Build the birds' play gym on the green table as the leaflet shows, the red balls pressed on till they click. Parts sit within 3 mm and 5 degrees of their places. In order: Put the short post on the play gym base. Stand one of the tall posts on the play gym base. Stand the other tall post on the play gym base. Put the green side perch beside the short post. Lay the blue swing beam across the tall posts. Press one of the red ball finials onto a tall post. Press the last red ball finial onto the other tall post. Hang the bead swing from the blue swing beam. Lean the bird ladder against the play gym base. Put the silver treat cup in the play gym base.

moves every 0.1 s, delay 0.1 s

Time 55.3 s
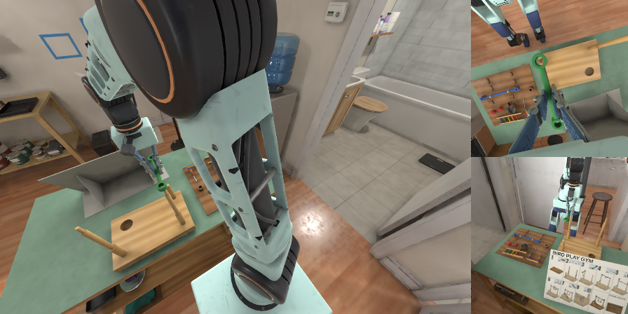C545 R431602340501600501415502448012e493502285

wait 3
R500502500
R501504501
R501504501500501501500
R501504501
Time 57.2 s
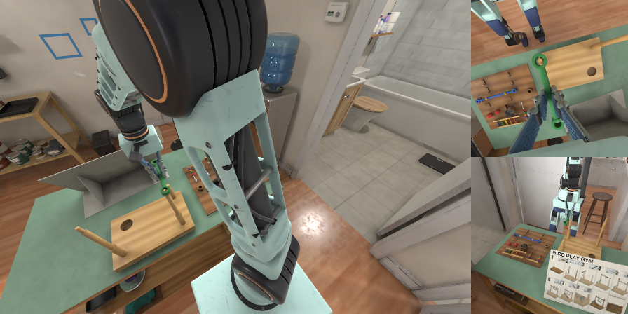C545 R431609341500600501415501448012e491503287

R500505500
R500505500
R500506500e496500498
R500505500
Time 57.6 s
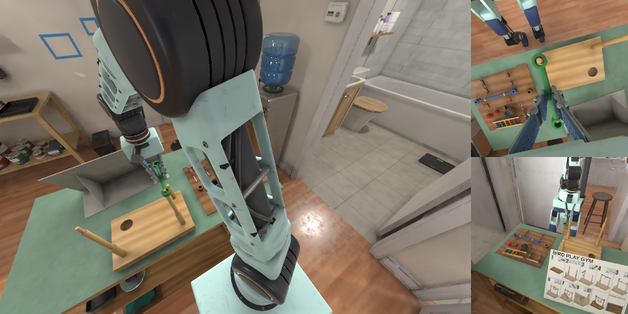C545 R431611341500600501415501448012e491503287

R500505500
R501505500
hold
hold
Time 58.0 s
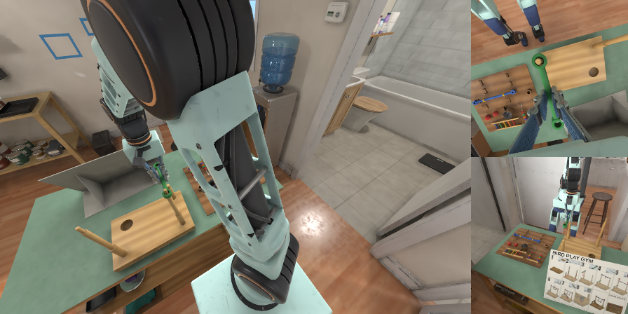C545 R431614341500600501415501448012e489504287

hold
R500511500
R500523500
R499531501
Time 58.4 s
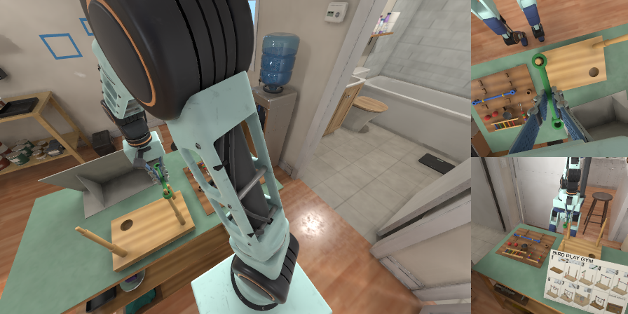C545 R431616341500600501415501448012e488504288

R499533501
R500534500
R501533500
R501528500
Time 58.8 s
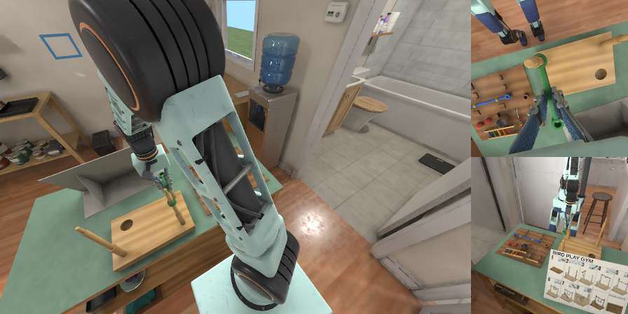C545 R431630341501600501415501448012e482507292

R500523500
R500517500
R500512500
R500506500e501502505
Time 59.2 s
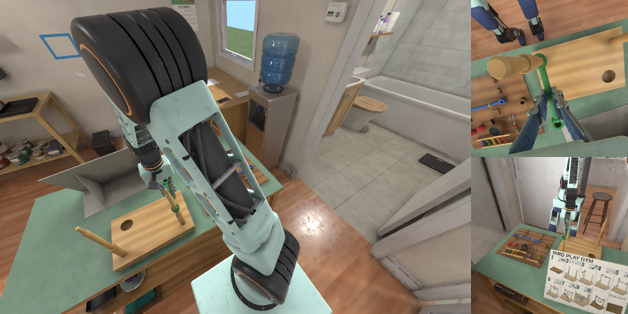C545 R431641341500600501415501448012e478510296

hold
hold
hold
hold
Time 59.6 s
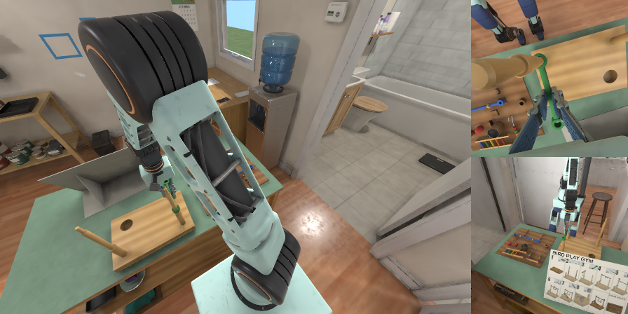C545 R431642341500600501415501448012e478511297

R500501500500500501500
R500503500
R500504499e502500506
R500504499499501501500e503501508
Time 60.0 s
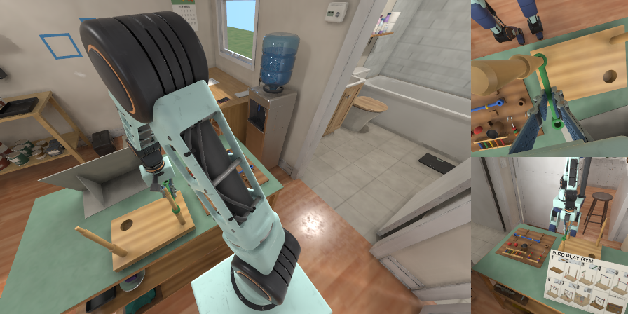C545 R431643341499600501415500448012e478511297

R501505500e501501505
R500505499e499502504
R500505499e499502504
R500506500e499503505
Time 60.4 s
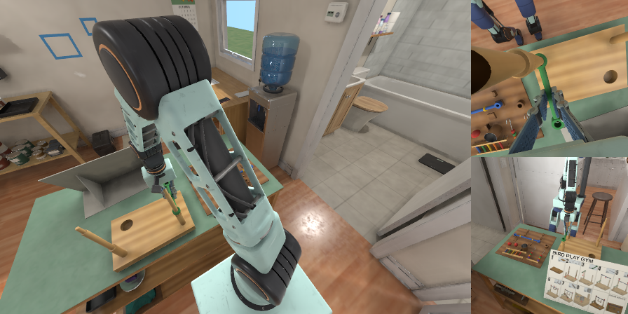C545 R431645341498600501414499449012e478512300

R500506500e500503506
R500505500e500502505
R501505500e499502504
R500505500e498503503
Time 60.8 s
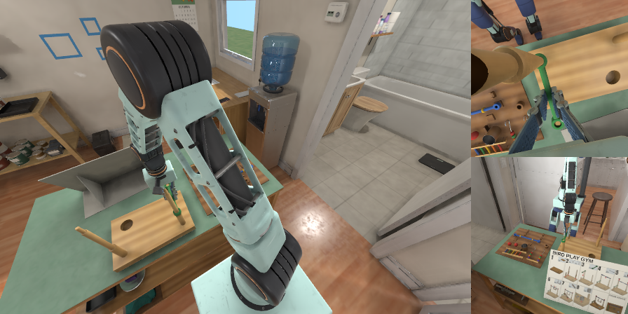C545 R431647341498600501414499449012e478512302

R500506500e497503503
R500506500e497503503
R500505500e498502504
R500505500e500502505
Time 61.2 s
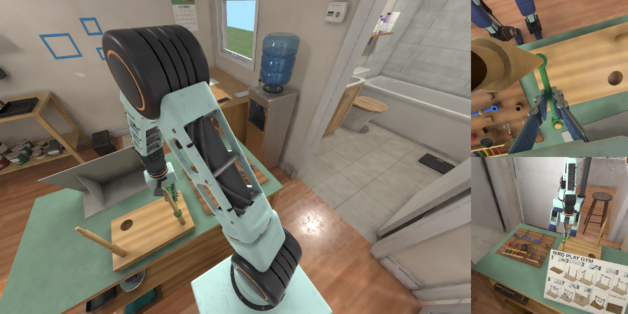C545 R431650341499600500414499449012e477514303

Re500502504
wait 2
R500502500
R500501500500500500520
hold
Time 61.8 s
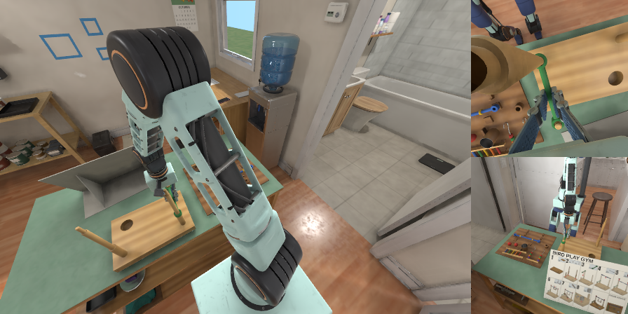C545 R431650341498600500414499449012e477514304

hold
hold
hold
hold
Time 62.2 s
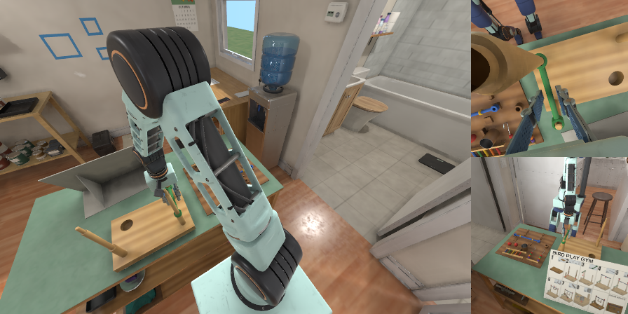C545 R431651341499600500414499449033e477514304

R500486500
R502473501500501500500
R508471506500507500500
R515478512500513500500
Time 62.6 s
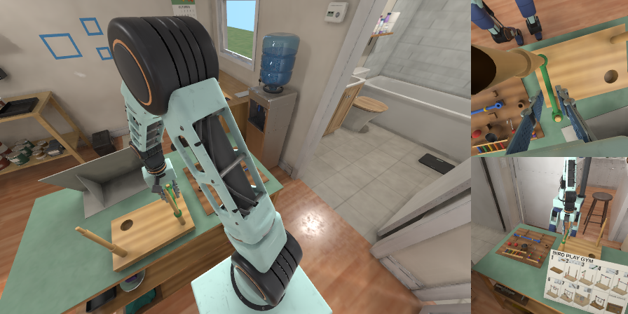C545 R432643341498600501413499450033e480511302

R523487519500516499500
R529494523499518499500
R531499526499519500500
R532502526500519500500
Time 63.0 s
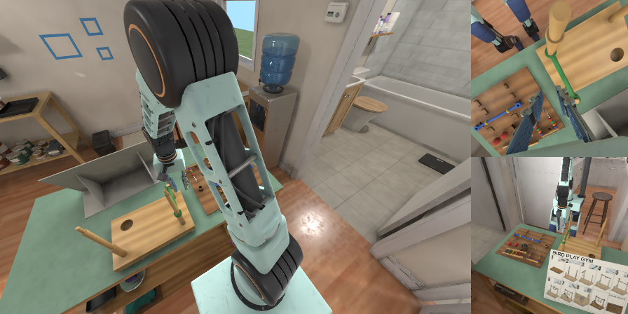C545 R443638350499600500404499474033e486508301

R532504526500519499500
R531506525500519499497
R532508526500519500500
R531508525500519500500e501505511
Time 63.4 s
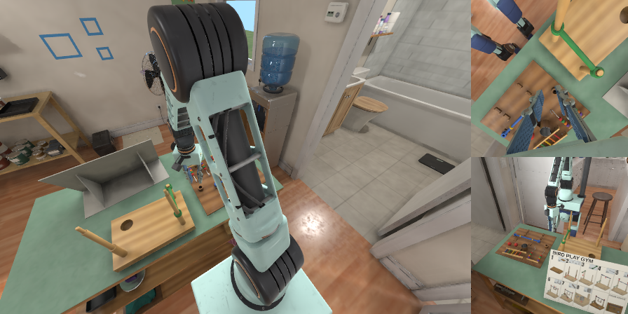C545 R457640361499600500400499502030e489509305

R531509525500519500500
R530510525501518499500
R531511526501519499500
R530511525500519500500
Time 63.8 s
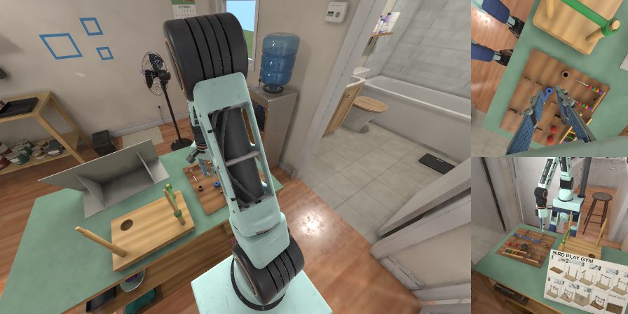C545 R470644372500600500405499530030e490512311

R530512524500519500500
R530513524500519500500
R529515524500518499500
R529516524500518499500
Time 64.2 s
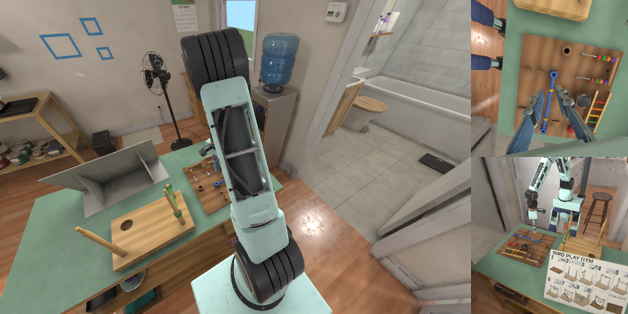C545 R483650382499600500417500556030e492516320

R528516523501518500500e501516520
R526516521501517500500
R522517518500515500500
R517516514500513500500
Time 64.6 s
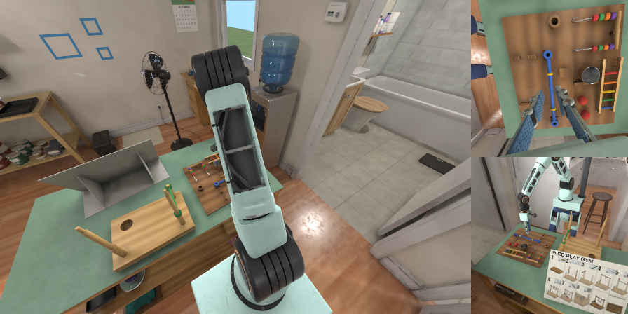C545 R495657392500600500435500576030e493523329

R511513509501509500500
R506510505501506499500
R502507502500504499500
R500504501500502500500
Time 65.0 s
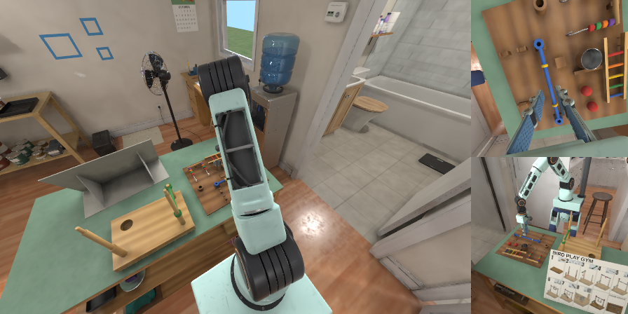C545 R500662395500600499445501584030e494528335

hold
hold
hold
R500510500
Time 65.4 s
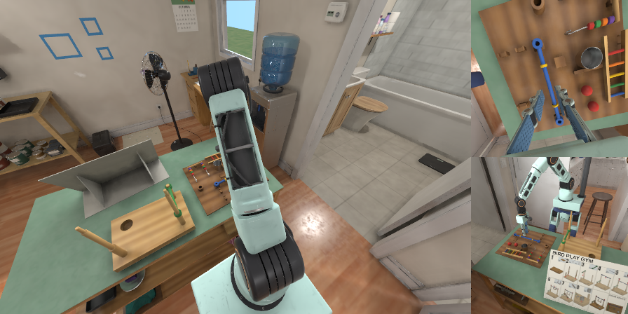C545 R500663395500600500446500584030e494529335

R500521500
R500526500501500499500
R500524500501500499500
R500519500
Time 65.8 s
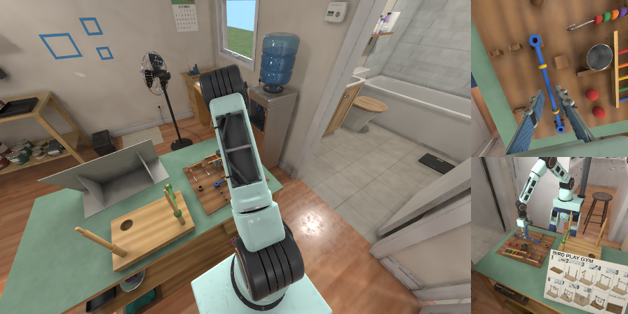C545 R499671395501600500446500584030e493533338

R501514500
R500507500
hold
hold
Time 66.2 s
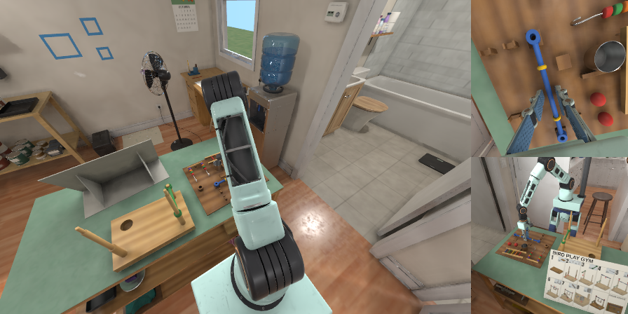C545 R499677395501600500446500584030e493537341

R500499500500500500471
hold
R500500500
hold
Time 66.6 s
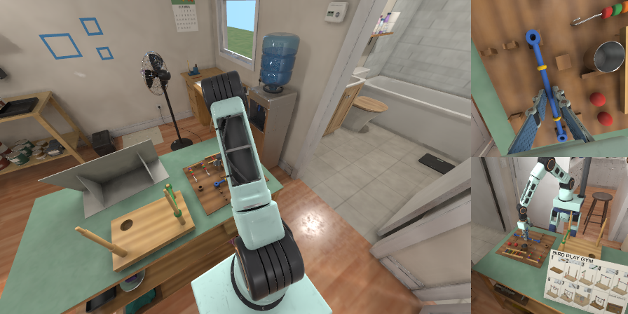C545 R499676395501600500446500584012e493537341

hold
hold
hold
hold
R499487500
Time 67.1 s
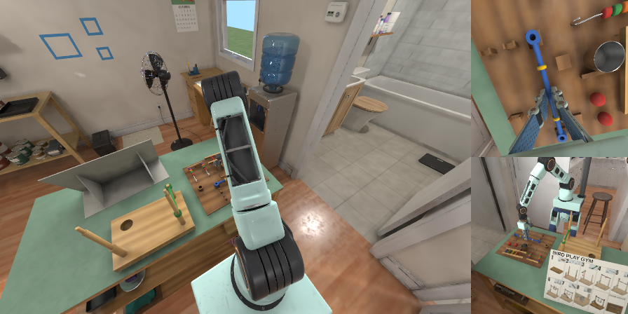C545 R499676395501600500446500584010e493537341

R496472498e495482485
R488462491e491475477
R479460484e490473471
R473459481e489473467
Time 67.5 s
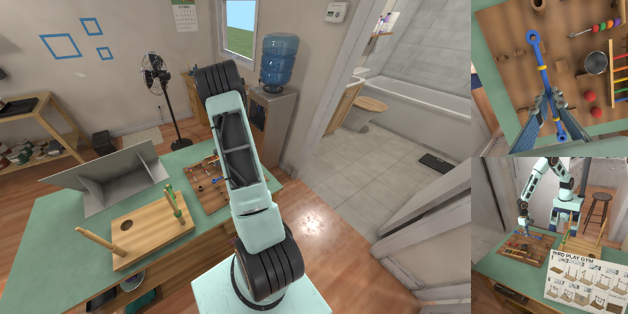C545 R496664393501600501446500584010e492530335

R471462478e489475466
R468464476
R468466475
R468467474
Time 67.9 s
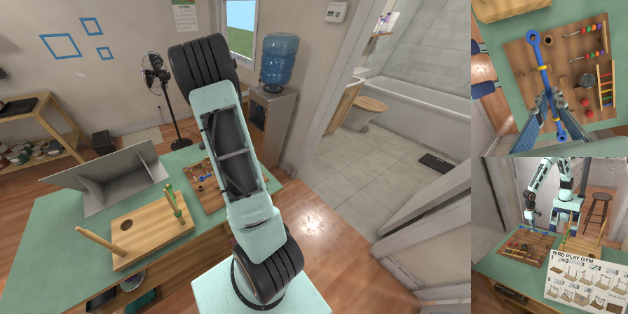C545 R483647383501600501446500584010e487518320

R467468472499501500500
R467469472
R467470472
R467471471
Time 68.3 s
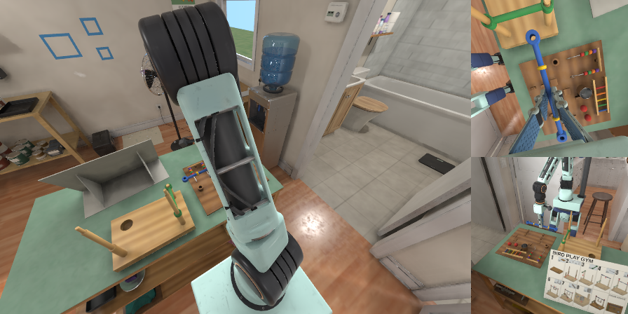C545 R468633371501600501447500585010e487510305

R467471470500500501500
R467472469
R467473468
R467474468
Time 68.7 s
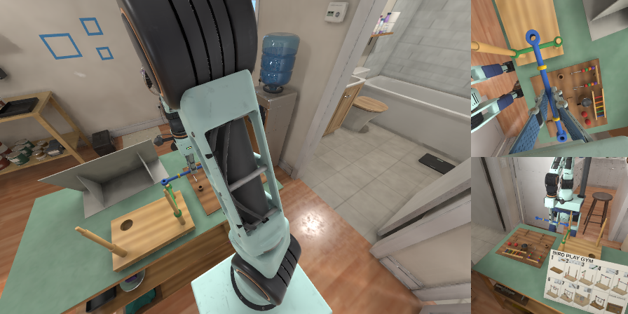C545 R454620358500600502447499585010e490505293

R466474468
R466475466
R467477465
R467478464499501500500
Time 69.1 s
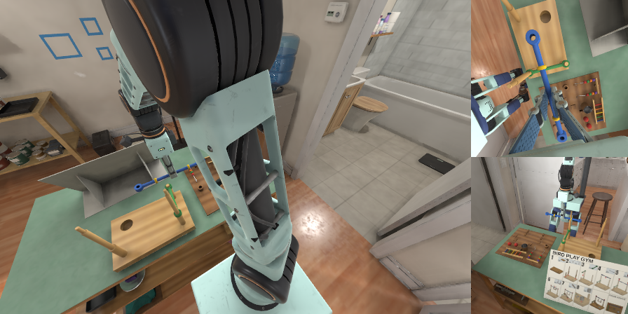C545 R439609343500600501447499585010e494502285

R467479463
R468481463
R469484463
R471489465500500501500e493500490
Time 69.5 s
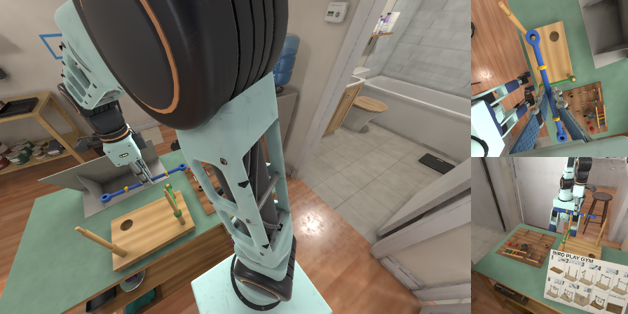C545 R425601327500600501448499585010e494501281

R475495469
R481502475
R487507483
R493508491
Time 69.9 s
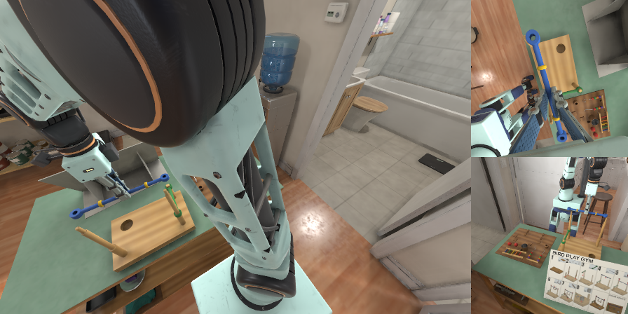C545 R415599315500600501448499585010e491502277

R497507496
R499505499
R500503500
R500501500
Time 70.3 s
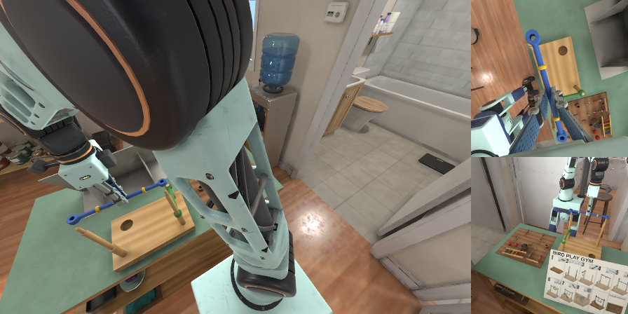C545 R413602313499600501448499585010e489502277

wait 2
R500500499
R501501497
R502502496
R502502495
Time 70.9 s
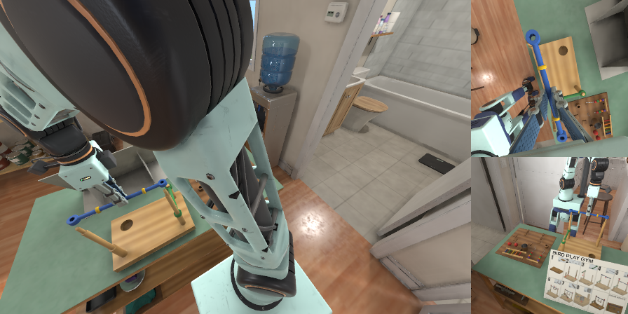C545 R414603312499600501448499585010e489502277

R502502495499501499500
R502502495
R502503495
R502502495
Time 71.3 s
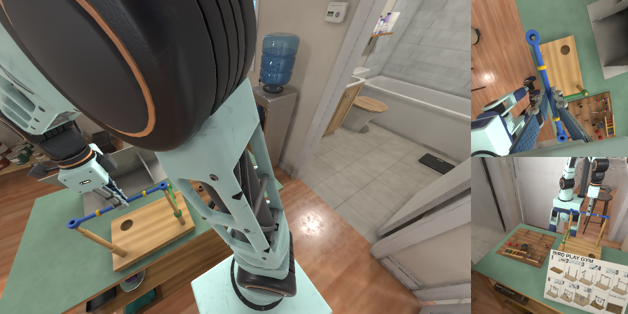C545 R414603310500600500449500586010e490502277

R501502497
R501504499
R500505500
R500505500
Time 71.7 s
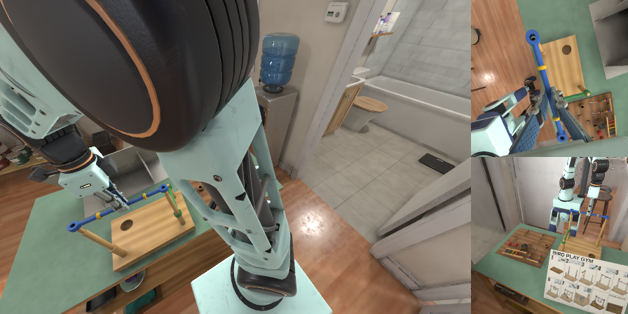C545 R415605309500600500449500586010e490502277

R500505500
R500505500
R500505500
R500505500
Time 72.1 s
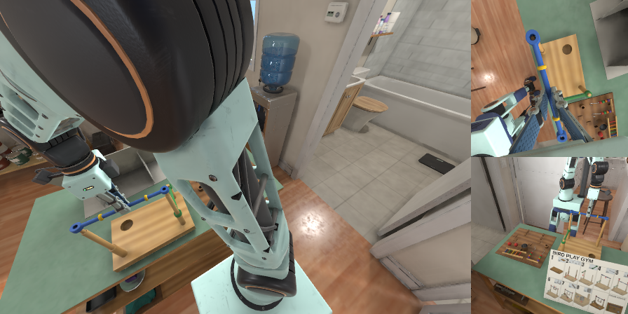C545 R415607309500600500448500586010e489502277

R500505500
R500505500
R500505500
R500505500
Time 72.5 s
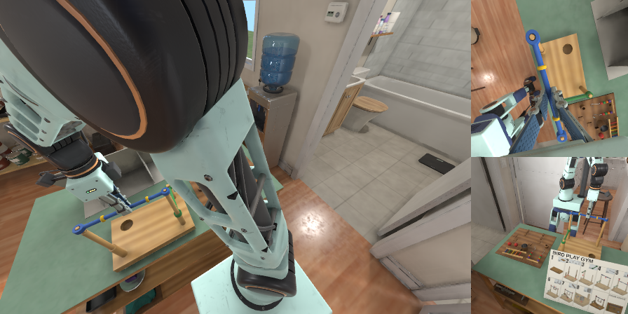C545 R415609309500600500448500586010e488502277

R500505499
R500505499
R500505500
R500505500
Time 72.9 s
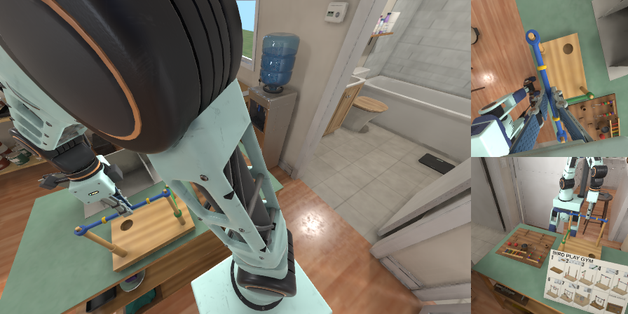C545 R415612309500600500449500586010e487503277

R500504500
hold
hold
R500501500
R500501500500500500520
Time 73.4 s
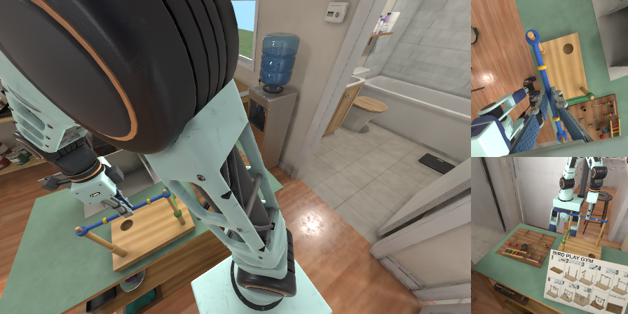C545 R415613309500600500448500586010e487503277

R500500500
hold
hold
hold
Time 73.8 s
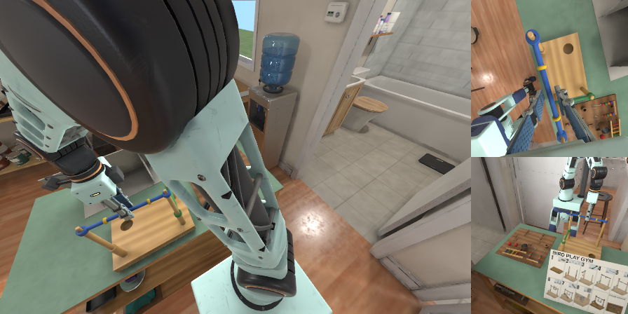C545 R415613309500600500448500586031e487503277

hold
R500486501
R501474503
R505473512
R510480525
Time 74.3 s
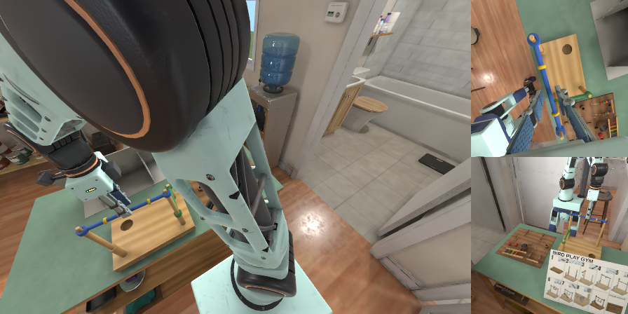C545 R415607309500600500449500586031e489502277

R516490538
R520499546
R524505549
R525508549
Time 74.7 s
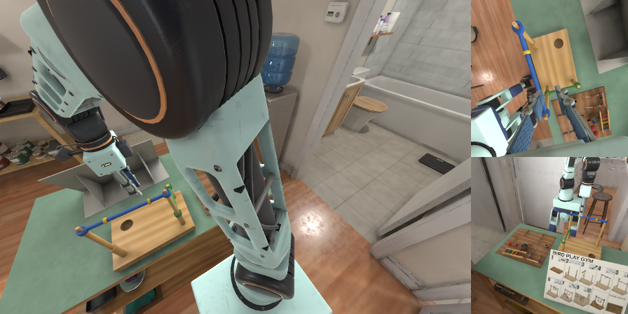C545 R421602324500600500448500586031e492502280

R526511546
R526512545
R528514545500502501500
R528515545500504502500
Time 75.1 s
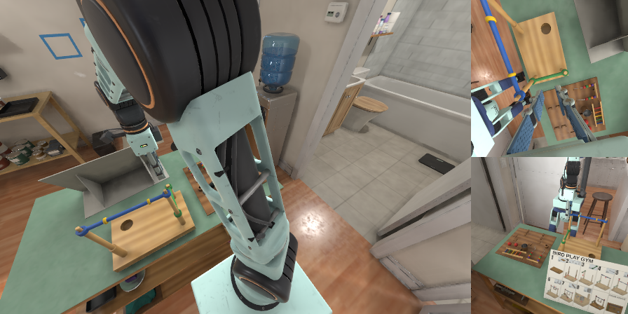C545 R433606345500600500448500586031e490503286

R529516544500506503500e494506517
R529517543500507504517
R529518541500508505500
R531518541500508505500
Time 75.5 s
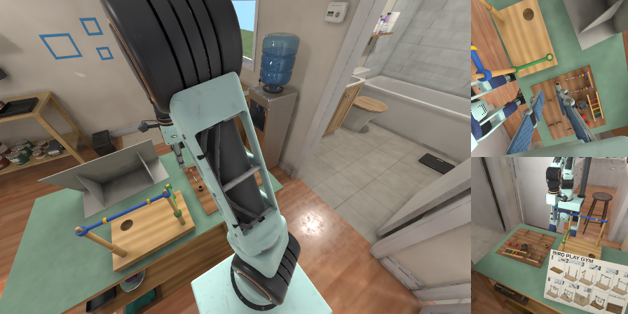C545 R445613364496600499455499589031e487506295

R532519541499508504500
R532520541499508504500
R532521539500507504500
R533521538500507504500
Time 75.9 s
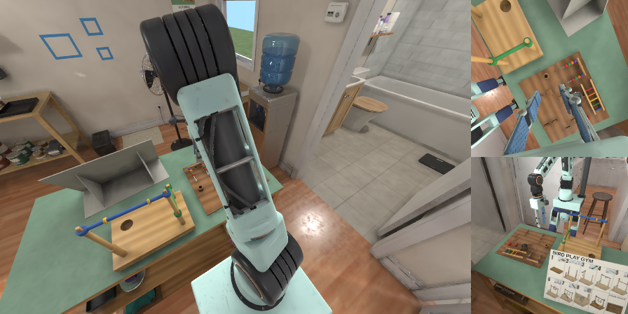C545 R459622382489599497467499594048e487511308

R533521538500508505500e505519533
R533522538500508505500
R534523536500508504500
R534524536500508504500
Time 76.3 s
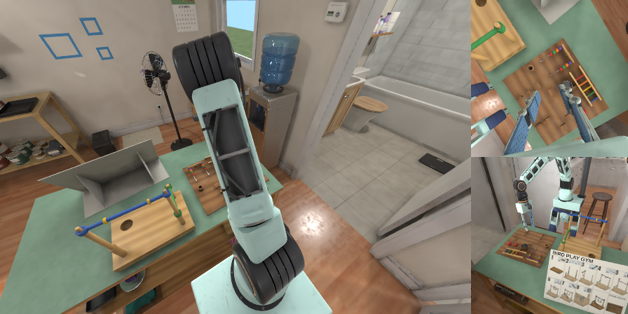C545 R474631398482598498477498597048e490519323

R534525535500508504500
R534525534500508504500
R534525533500508504500
R534526532500507505500
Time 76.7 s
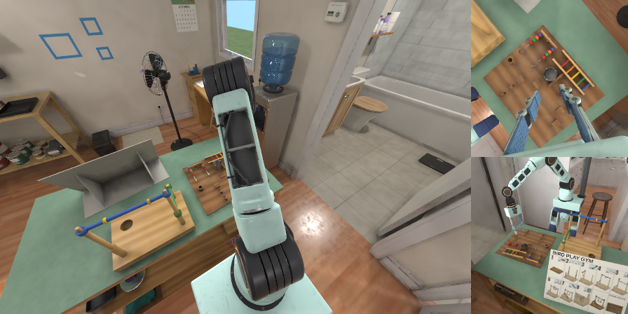C545 R489642414476597499489499599048e497531338

R533527531500507504500
R530527528500507504500e520536524
R525526523500506503500
R521524518500504502500
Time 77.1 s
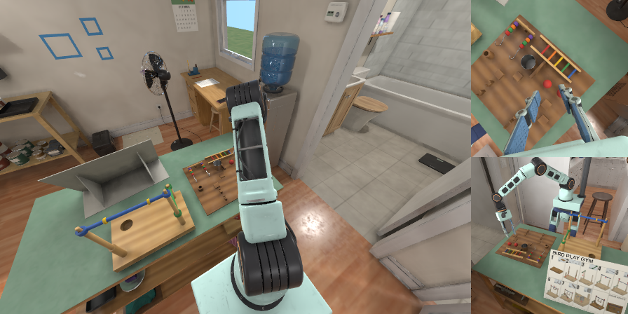C545 R503653427470595500499500600048e508547350

R513519513
R507514508501501500500
R502509504501501500500
R501505502
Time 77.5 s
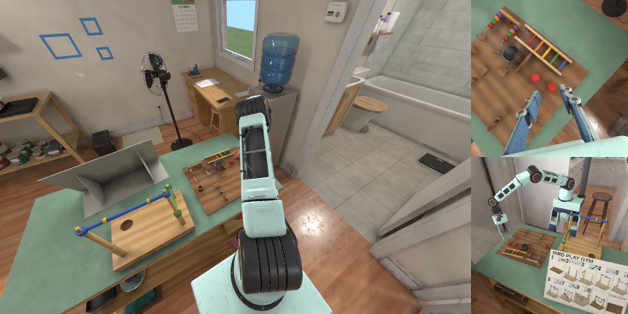C545 R510662433468595500503501600048e513558355

hold
hold
hold
R496510499
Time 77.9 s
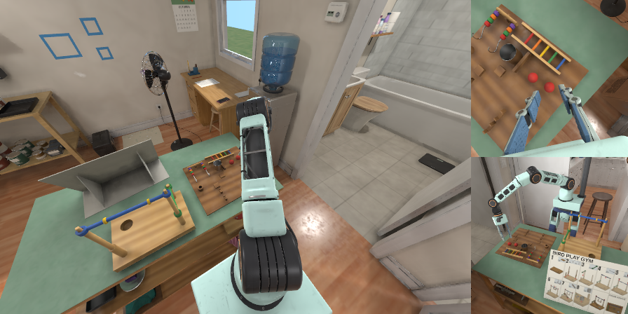C545 R510663433468595501504500600048e513558356

R493520499
R491526499
R492524500
R494519500
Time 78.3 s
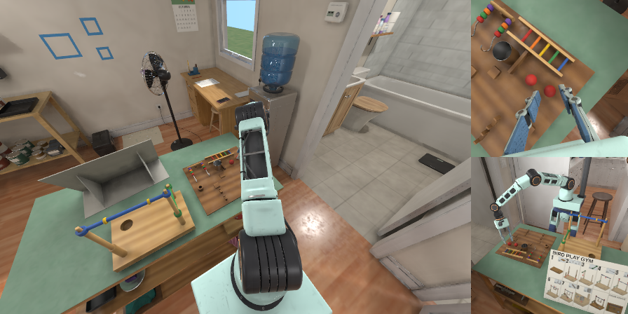C545 R507672433468595501503500600048e513562357

R496513501
R497507500
hold
hold
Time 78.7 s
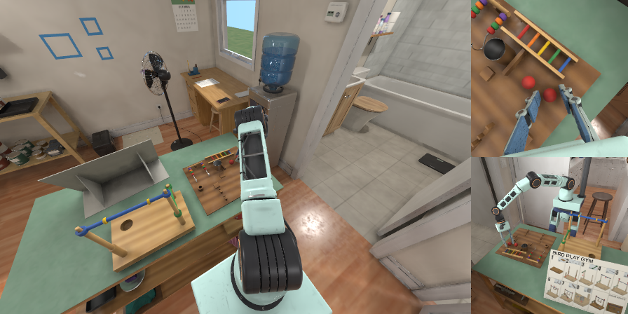C545 R505677433468595501504500600048e512566358

R501500500500500500471
hold
hold
hold
